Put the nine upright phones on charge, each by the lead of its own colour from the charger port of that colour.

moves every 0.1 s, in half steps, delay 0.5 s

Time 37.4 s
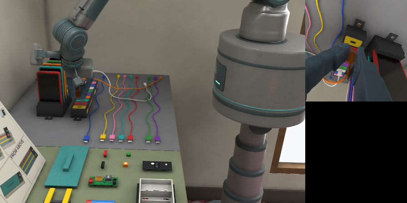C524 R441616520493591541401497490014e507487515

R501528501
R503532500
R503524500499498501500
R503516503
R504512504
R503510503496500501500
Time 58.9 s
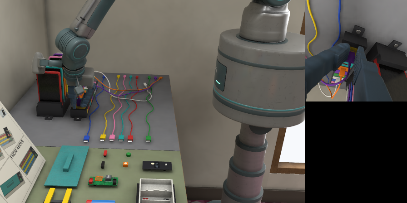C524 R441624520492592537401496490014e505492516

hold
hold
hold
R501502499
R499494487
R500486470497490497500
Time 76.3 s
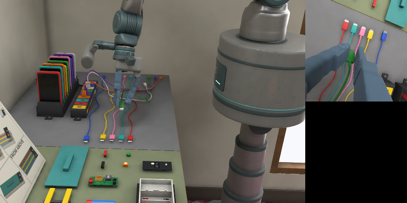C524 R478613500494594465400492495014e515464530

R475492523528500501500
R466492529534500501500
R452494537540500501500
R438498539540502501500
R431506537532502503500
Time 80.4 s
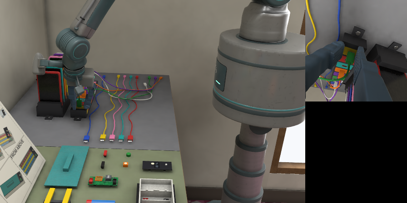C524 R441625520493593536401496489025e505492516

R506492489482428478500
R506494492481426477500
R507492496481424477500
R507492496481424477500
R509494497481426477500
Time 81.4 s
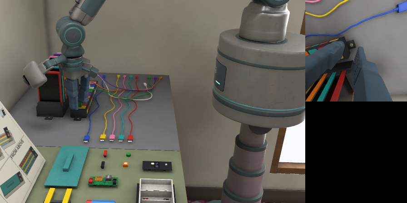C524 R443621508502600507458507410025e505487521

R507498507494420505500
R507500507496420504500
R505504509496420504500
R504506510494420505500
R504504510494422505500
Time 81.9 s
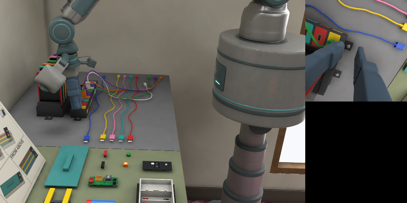C524 R444621509512599502526499403025e503490524

R505502511494422505500
R504502510494422505500
R505504511496426504500
R507504516497440503500
R505504523497458503500
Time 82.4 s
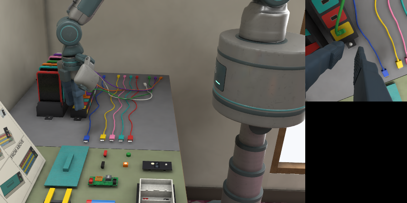C524 R445622510506600503579497439025e504487524

R503504535499478501500
R501504545
R500500541
R498498530500500500500
R498498516
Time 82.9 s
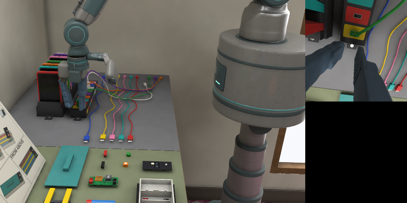C524 R446624514500600500600500499025e504485527

hold
hold
hold
hold
hold
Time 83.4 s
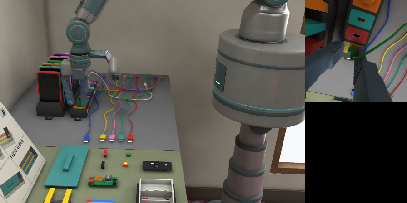C524 R445625522500600500600500502025e503485531

R501496501500500500475
hold
hold
hold
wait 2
R503470500
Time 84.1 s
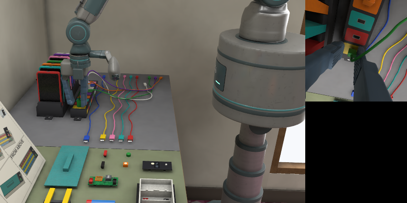C524 R445625522500600500600500502016e503485532

R503440500
R501416501
R505422506
R515436525
R528446548
R543460572501500499500
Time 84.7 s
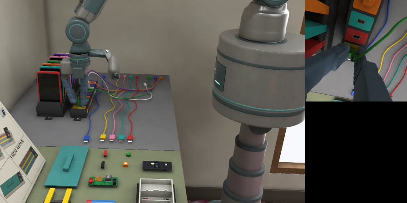C524 R445622522500600500600500502015e504484532

R549470588
R548478595503500497500
R535480593503500497500
R506486582
R474492568503500497500
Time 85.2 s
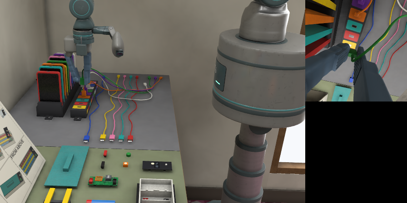C524 R450604531500600500600500502015e512467538

R447498552
R436504540503500503500
R440516529502500514500
R453530520501500527500
R471546510500500535500
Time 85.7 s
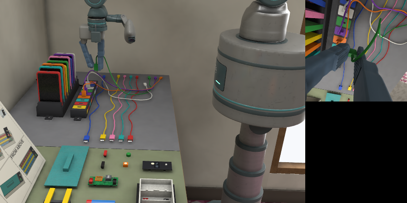C524 R454600553502600501600498502015e514463550

R486558502500500535500
R497566497499500523500
R503566497
R510552499499500490500
R521536499501500475500
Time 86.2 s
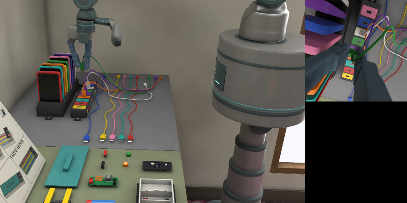C524 R440605560491600502600509502015e510470553

R527516499501500466500
R527504499501500469500
R518496499501500480500
hold
hold
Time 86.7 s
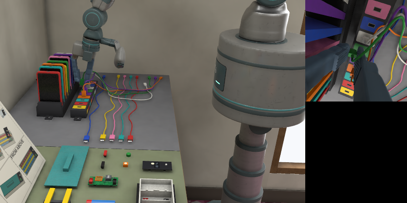C524 R440621560483599501599517502015e506478555

R503498500500500500500
hold
hold
R501500499496500501500
R503502497493498501500
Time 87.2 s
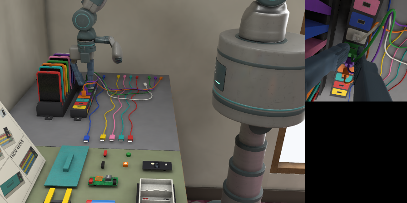C524 R444622560501600502600499502015e503483554

R501508499
R501510499497500500500
hold
R503504497
hold
hold
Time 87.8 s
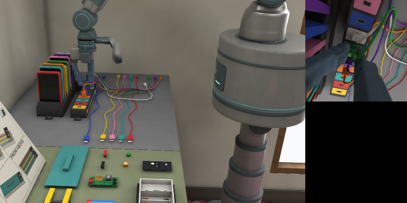C524 R444623560501600499600499503015e503484555

R503512497
R503520497
R503526497
R503528497
hold
hold
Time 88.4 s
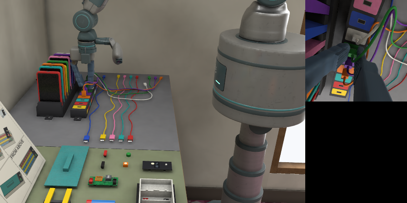C524 R444624560501600498600499503015e503485555

R504512499
R504504499
R504500499
hold
hold
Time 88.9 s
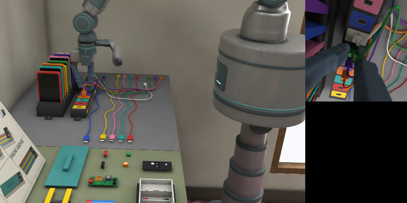C524 R444625560501600499600499503014e502487555

R504500499500500500510
R504500499500500500507
hold
hold
hold
hold
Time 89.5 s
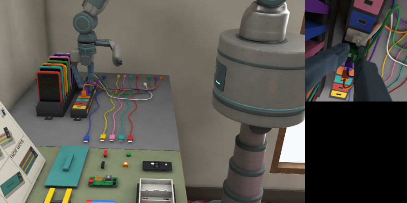C524 R444625560501600499600499503014e502486555

R501490499
R503478500
R503458500
R503436500
R504428493501508499500
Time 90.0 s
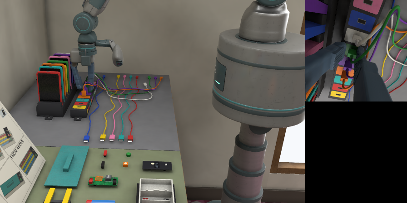C524 R444626560501600498600499503022e502486555

R512436481504524496500
R521454470509544492500
R525472463512562489500
R528484457512572489500
R528490454513576488500
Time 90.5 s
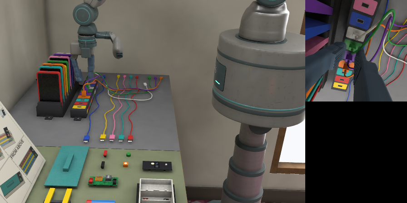C524 R445614560501600499600499501022e506477555

R531492452513578488500
R531494452513578488500
R531494452512578489500
R531494452512576489500
R533494453513576488500
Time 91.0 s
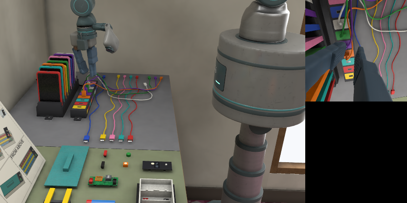C524 R451607550511599505586493449022e508473547

R533496450513576488500
R534498446505574485500
R537498438491572478500
R539500433477568475500
R539502428468568472500
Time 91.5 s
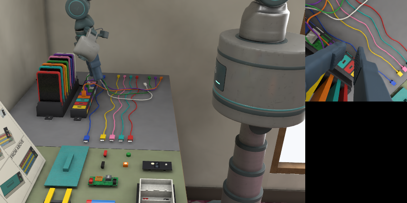C524 R459606538525597504533496406022e507474540

R541504426466566472500
R539502425466566472500
R536502425464568473500
R535504426464568473500
R533506430464568473500
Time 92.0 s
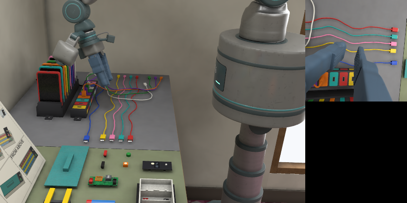C524 R467607523539590481476490403022e506477540

R531506433466566472500
R529514434468562475500
R529522437474552481500
R532536440481540485500
R530546444485532487500
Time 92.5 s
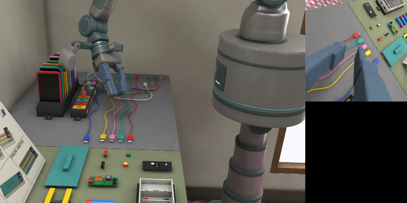C524 R476608504533568435423479440022e504482546

R526550451488524490500
R520542462492518494500
R514526476494512497500
R509510489
hold
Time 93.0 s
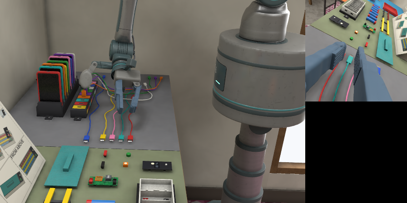C524 R484616487506545411401489487022e499494545

hold
R503512503500500500500
R503526503500502500500
R503528503
R501520501
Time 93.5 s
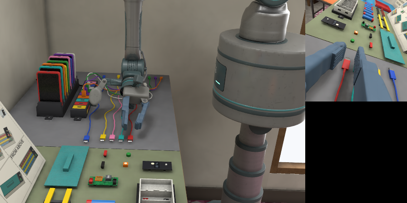C524 R487622481499541409400492497022e498502541

R501514501
R503512500
R503512500
R501510499
R500506500
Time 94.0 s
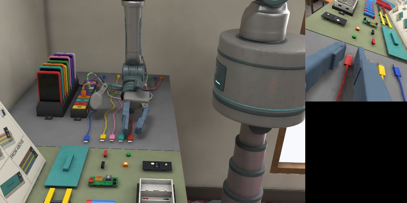C524 R487627482499541409400492498022e497507542

hold
hold
R501502501500500500490
R501502501500500500490
R501502501501502501490
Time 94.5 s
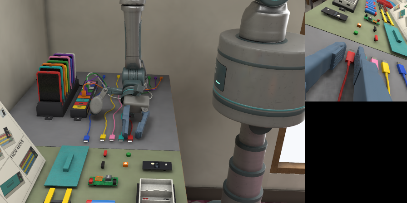C524 R487630482499541409400492498022e496510542

R500502500501502501493
R500502500500500500493
R500502500500500500493
hold
hold
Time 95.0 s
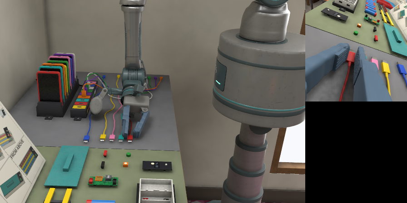C524 R487630482499540408400492498015e496510542

R501474501
R500450503503500500500
R494438511513500502500
R485446522525498501500
R472460534547498500500
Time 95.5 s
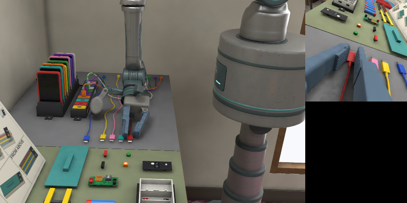C524 R487630482498540408400492499014e496510542

R463472548565498499500
R458476558578500501500
R455476564578500501500
R460478554566500501500
R465482541554500502500
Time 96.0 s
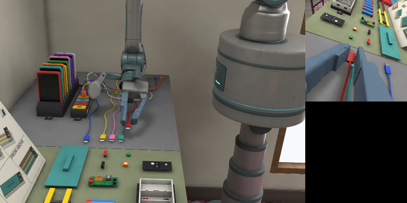C524 R485619485498551414400492498014e499496542

R472484534545500502500
R473486533541500503500
R475488532541500503500
R475490529540500501500
R476490528540500501500
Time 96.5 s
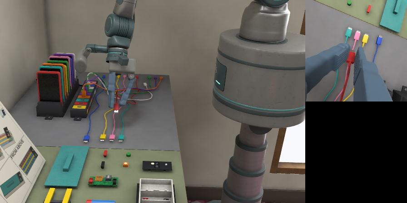C524 R474614498498590457400494493014e511469533

R476490530540500501500
R465492536542500501500
R453494541545502502500
R441502542540502501500
R435510539532500503500
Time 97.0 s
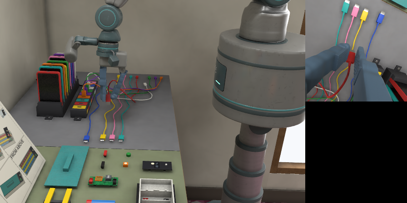C524 R468611506497600491400496491014e516464525

R434520535525500501500
R437524529523500501500
R445522524518500502500
R458516517516498502500
R478508512510498502500
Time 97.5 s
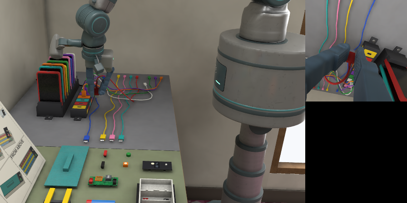C524 R456610514496597525400498491014e514470518

R494502505504500502500
hold
hold
R503514500497500503500
R503530500
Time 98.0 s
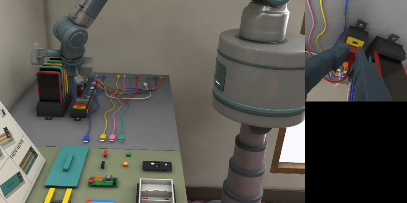C524 R441616520495591541400499490014e507487515

R503534503497498503500
R501524501
R503514503
R501510501
R501510501497500500500
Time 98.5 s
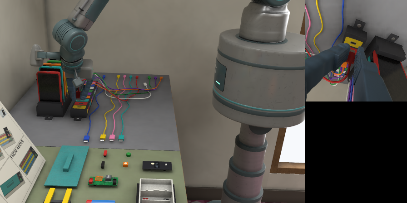C524 R441619520494591540400497490014e506489515

R503510503494500500500
R503510503492500500500
R503512503492500500500
hold
R503508503
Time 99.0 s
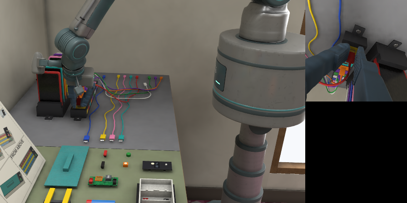C524 R441624520493592539401496490014e505492515

R503506503499500501500
hold
hold
R503506503500500500511
hold
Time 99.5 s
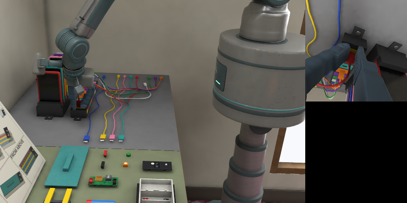C524 R441625520493593535401496490014e504492516

hold
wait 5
R503506500
R502500490
R499494476499498499500
R501486458495482494500
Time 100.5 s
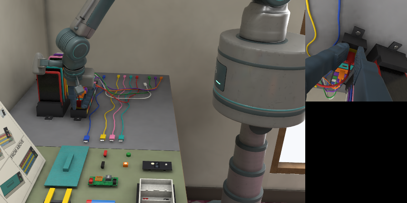C524 R441625520492593535401496490023e504492516

R506478453490462490500
R507478466486444485500
R508486482484432480500
R503490492482428478500
R506494495481426477500
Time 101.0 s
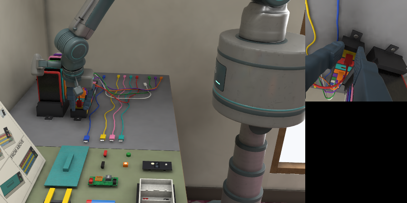C524 R441625517493594535401497488025e505493515

R506492495481426477500
R509492495482424478500
R507494496482424478500
R510496499482424478500
R508496500482426478500
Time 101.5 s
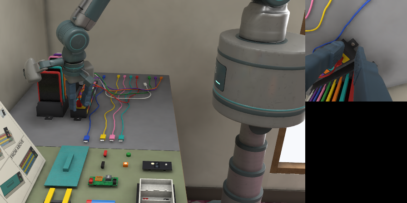C524 R442622510494598519422507438025e506487516

R510496502484424480500
R508498503489422488500
R507500507493422498500
R507500507494422505500
R505502509494420505500
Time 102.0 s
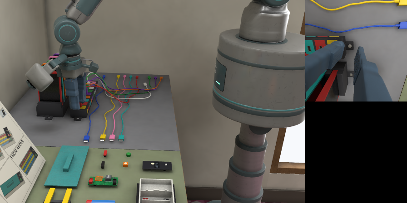C524 R444621508508600503485504401025e504489523

R505504509494420505500
R505506509496420504500
R504504510494422505500
R504504510494422505500
R505502511494422505500
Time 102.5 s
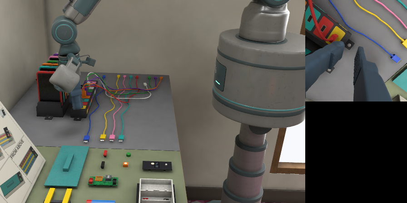C524 R445621509510599502546498411025e503489524

R505502511496426504500
R505504517496440504500
R503506524497458503500
R504506537499478501500
R503502544
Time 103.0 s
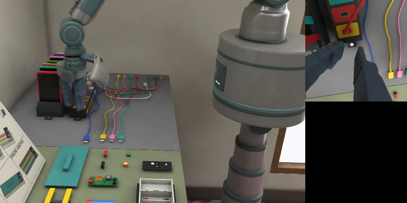C524 R445623512503600502595498470025e504486525

R500500541
R496498528
R497498514
hold
hold
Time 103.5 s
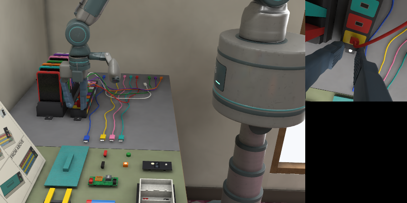C524 R446625517500600500600500503025e504485528

R503498500
R503498500500500500475
hold
hold
hold
hold
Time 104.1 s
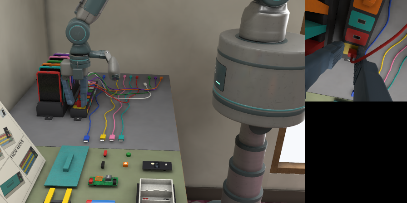C524 R445625522500600500600500502025e503485532

hold
R501474501
R501452501
R503434503
R507440510
R503464527501500499500
